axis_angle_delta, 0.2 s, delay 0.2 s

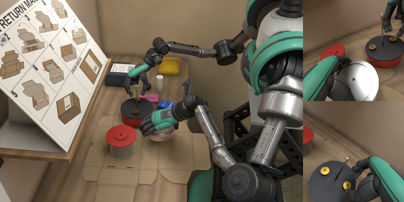R 509 -58 103, -7 21 -98, 96 27 -1, 31, tips 15 24 124, 24 70 126, 7 70 125, -10 40 66, -22 39 59. L 379 101 75, 11 -28 -95, -97 -24 -4, 96, tips 15 17 120, 21 -113 120, 4 -111 123, -13 -107 122, -28 -104 102. Base. Camera 238 883 839, 17 -76 -62, -98 -22 0

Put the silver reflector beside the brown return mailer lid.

right position: 0.0 0.1 -0.9; rotation: 0.62 -0.77 0.14 0.7; gripper: 3.1; thumb: 0.0 0.0 0.0; index: 0.0 0.0 0.0; middle: 0.0 0.0 0.0; ring: 0.0 0.0 0.0; little: 0.0 0.0 -0.1
left position: -1.4 1.3 -5.7; thumb: -0.3 -0.6 0.1; index: 0.0 0.8 0.3; middle: 0.0 0.7 0.1; ring: 0.0 0.2 0.1; little: 0.0 0.0 0.1
base: 0.0 0.0 0.0
